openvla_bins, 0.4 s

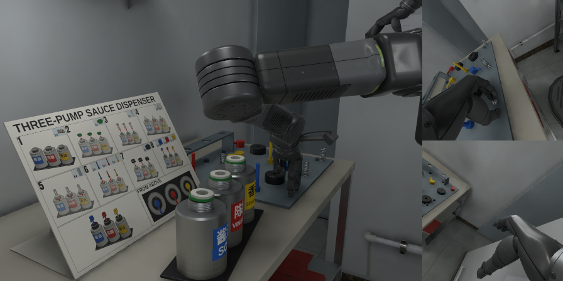R 623 -341 1405, 0 96 27, -83 -16 54, 96, tips 15 -12 123, 21 106 124, 4 106 125, -13 107 122, -28 104 102. L 212 126 1020, 0 96 27, -31 26 -91, 27, tips 15 -26 124, 24 -68 125, 6 -68 125, -10 -41 66, -21 -39 59. Base. Camera 421, 0 -96 -27

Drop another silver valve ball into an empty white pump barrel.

128 128 128 128 128 128 255 128 128 128 128 128 128 128 128 128 128 128 128 128 128 128 128 127 127 128 128 128 46 128 124 128 128 132 128 128 132 128 128 128 128 128 128 128 128 128 128
